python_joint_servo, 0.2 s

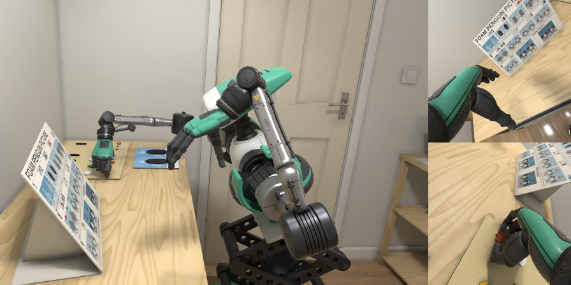R joints 111 52 -81 75 121 -82 -68, 620 -226 6, 0 0 -100, -2 100 0, 16, tips 17 25 106, 17 69 108, 7 43 74, -10 40 66, -22 39 59. L joints 158 90 -66 125 110 -115 40, 339 330 273, 1 0 -100, -100 1 -1, 96, tips 15 12 123, 21 -106 124, 4 -106 125, -13 -107 122, -28 -104 102. Torso joints 66. Base. Camera 428 1100 561, -15 -94 -29, -99 14 7
right.servo_j([1.930, 0.900, -1.413, 1.308, 2.114, -1.433, -1.194])
right.gripper.move(0.016)
right.move_thumb(0.017, 0.025, 0.106)
right.move_index(0.017, 0.069, 0.108)
right.move_middle(0.007, 0.043, 0.074)
right.move_ring(-0.010, 0.040, 0.066)
right.move_little(-0.022, 0.039, 0.059)
left.servo_j([2.762, 1.565, -1.145, 2.186, 1.920, -2.013, 0.697])
left.gripper.move(0.096)
left.move_thumb(0.015, 0.012, 0.123)
left.move_index(0.021, -0.106, 0.124)
left.move_middle(0.004, -0.106, 0.125)
left.move_ring(-0.013, -0.107, 0.122)
left.move_little(-0.028, -0.104, 0.102)
torso.move(0.066)
base.move(0.000, 0.000, 0.000)

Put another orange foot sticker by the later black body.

right.servo_j([1.922, 0.899, -1.413, 1.306, 2.112, -1.428, -1.199])
right.gripper.move(0.017)
right.move_index(0.017, 0.070, 0.108)
right.move_little(-0.021, 0.039, 0.059)
